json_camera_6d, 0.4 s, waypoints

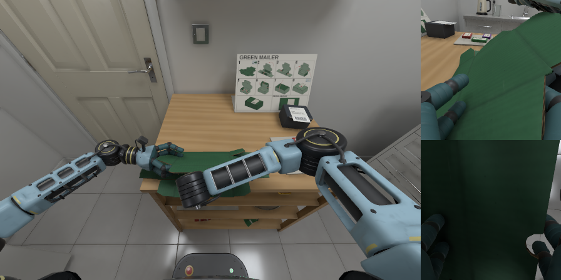R -41 175 543, 0 28 96, 0 96 -28, 104, tips 19 -61 131, 19 60 131, -19 60 131, -19 -61 131. L -113 73 505, 98 14 17, 3 69 -72, 50, tips 19 34 132, 19 -33 131, -19 -38 131, -19 33 131. Base. Head 0 47. Camera 503, 0 -68 -73
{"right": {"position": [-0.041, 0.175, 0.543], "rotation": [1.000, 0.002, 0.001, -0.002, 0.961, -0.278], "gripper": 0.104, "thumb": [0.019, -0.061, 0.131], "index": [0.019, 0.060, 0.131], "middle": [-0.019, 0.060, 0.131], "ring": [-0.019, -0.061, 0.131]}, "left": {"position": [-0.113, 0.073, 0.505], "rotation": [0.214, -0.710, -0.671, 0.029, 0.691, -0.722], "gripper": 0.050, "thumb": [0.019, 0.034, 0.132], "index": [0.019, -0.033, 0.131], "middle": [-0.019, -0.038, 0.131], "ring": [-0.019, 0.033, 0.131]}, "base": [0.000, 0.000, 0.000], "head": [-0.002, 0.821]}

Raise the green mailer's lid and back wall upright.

{"right": {"position": [-0.041, 0.179, 0.547], "rotation": [1.000, 0.000, 0.000, 0.000, 0.952, -0.308], "gripper": 0.089, "thumb": [0.019, -0.052, 0.133], "index": [0.019, 0.060, 0.131], "middle": [-0.019, 0.060, 0.131], "ring": [-0.019, -0.049, 0.133]}, "left": {"position": [-0.113, 0.055, 0.508], "rotation": [0.220, -0.737, -0.639, 0.028, 0.659, -0.752], "gripper": 0.048, "thumb": [0.019, 0.032, 0.130], "index": [0.019, -0.033, 0.131], "middle": [-0.019, -0.016, 0.128], "ring": [-0.019, 0.033, 0.131]}, "base": [0.000, 0.000, 0.000], "head": [0.001, 0.820]}
